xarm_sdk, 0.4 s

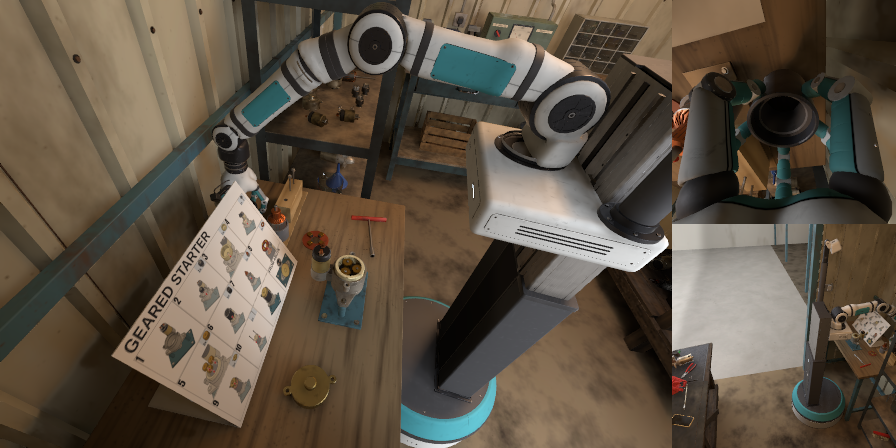R 733 55 855, 0 0 -100, 50 -87 0, 74, tips 0 -47 146, 43 -14 146, 26 36 146, -27 36 146, -44 -14 146. Camera 325 665 1498, 14 -70 -70, -96 -27 8
arm.set_servo_cartesian([732.9, 54.8, 855.5, -179.8, 0.2, 29.8])
arm.set_gripper_position(400)
arm.move_thumb(0.0, -46.5, 146.1)
arm.move_index(42.7, -13.6, 146.3)
arm.move_middle(25.8, 35.8, 145.9)
arm.move_ring(-26.6, 36.2, 146.0)
arm.move_little(-44.1, -13.8, 146.3)

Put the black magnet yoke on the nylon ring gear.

arm.set_servo_cartesian([731.9, 55.5, 902.8, -179.8, 0.1, 29.8])
arm.set_gripper_position(319)
arm.move_thumb(0.0, -20.0, 136.5)
arm.move_index(6.8, -2.5, 129.8)
arm.move_middle(4.6, 6.5, 130.3)
arm.move_ring(-4.4, 7.0, 130.5)
arm.move_little(-8.2, -2.6, 130.7)
